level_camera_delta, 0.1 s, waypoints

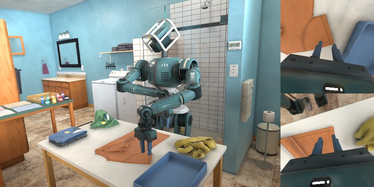R 138 469 1188, 0 100 -1, 76 -1 -65, 30. L 5 486 891, 0 100 -1, 76 -1 -65, 32. Base. Camera 1382, -1 20 98, 100 5 0

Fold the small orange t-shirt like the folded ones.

R500502500500499500500 L500502500500499500500 B500500500
